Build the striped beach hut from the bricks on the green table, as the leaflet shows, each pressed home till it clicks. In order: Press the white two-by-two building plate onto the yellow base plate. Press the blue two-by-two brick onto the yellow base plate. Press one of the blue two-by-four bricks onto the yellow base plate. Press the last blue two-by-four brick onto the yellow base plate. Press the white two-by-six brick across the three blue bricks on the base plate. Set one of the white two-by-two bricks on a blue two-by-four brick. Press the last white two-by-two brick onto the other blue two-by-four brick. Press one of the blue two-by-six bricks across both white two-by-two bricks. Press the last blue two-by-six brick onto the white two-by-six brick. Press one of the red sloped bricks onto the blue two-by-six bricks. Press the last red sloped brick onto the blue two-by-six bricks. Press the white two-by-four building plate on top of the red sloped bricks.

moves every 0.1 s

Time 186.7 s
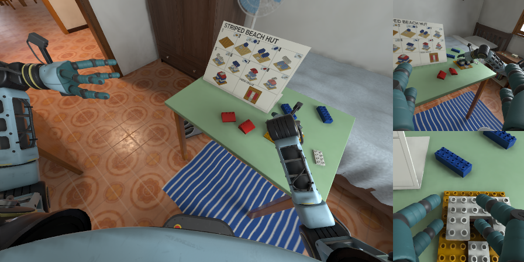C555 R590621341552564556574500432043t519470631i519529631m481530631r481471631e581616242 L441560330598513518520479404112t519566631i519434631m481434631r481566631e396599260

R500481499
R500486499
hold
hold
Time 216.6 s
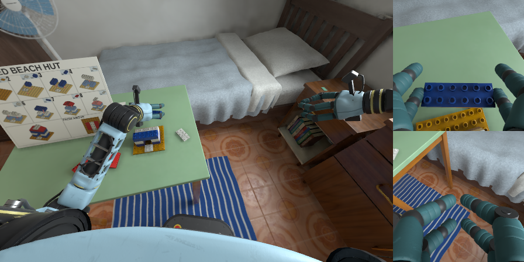C555 R592591334447567551569500572004t519490631i519510631m481511631r481489631e614592240 L450615355504564577600500494090t519553631i519447631m481446631r481554631e413614252

L492496459499481500500m500506501r500494501e507506478
L493500467500485500500e506506482
L495504479499490501500e504504488
L497505489
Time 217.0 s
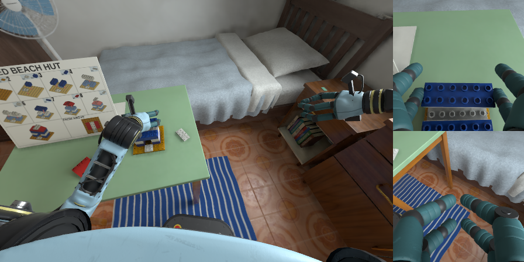C555 R592592334447567552569500572004t519490631i519510631m481511631r481489631e614592240 L446614340487564576599500517090t519553631i519447631m481446631r481554631e414616245

L499504496r500493501
hold
Lm500507501
L499500499
L499500499m500507502
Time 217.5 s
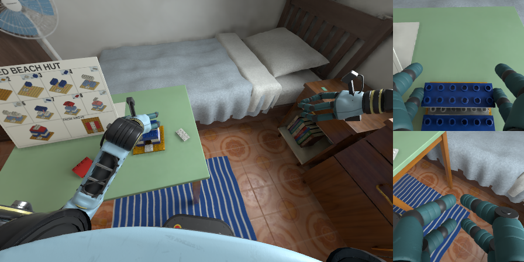C555 R592592334447567552569500572004t519490631i519510631m481511631r481489631e614592240 L446615340486565575598501518090t519553631i519447631m481446631r481554631e415616244

Lr500493501
L500501497r500492501
L500503495m500508501
L500504493
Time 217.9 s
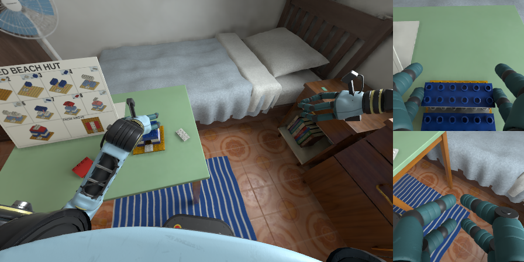C555 R592592334447567552569500572004t519490631i519510631m481511631r481489631e614592240 L446615339486565575598501518090t519553631i519447631m481446631r481554631e415616243

L500504493r500492502
L501503495
L500503497
L500503499m500508501r500491501
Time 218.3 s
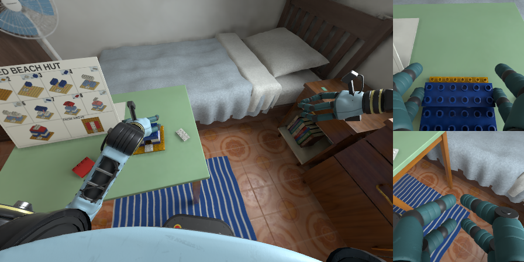C555 R592592334447567552569500572004t519490631i519510631m481511631r481489631e614592240 L447617337486565575598501518090t519553631i519447631m481446631r481554631e414616241

L499503499
L499503499
L499503499r500491501
Lm500509500
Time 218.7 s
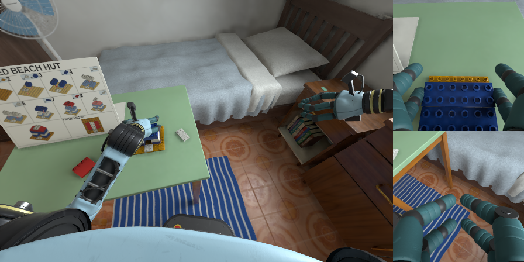C555 R592592335447567552569500572004t519490631i519510631m481511631r481489631e614592240 L447618337486565575598501518090t519553631i519447631m481446631r481554631e414616240

Lr500490501
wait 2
Lt500508500i500491500m500499502r500500502
Lm500498502r500501502
Lm500497502r500502502
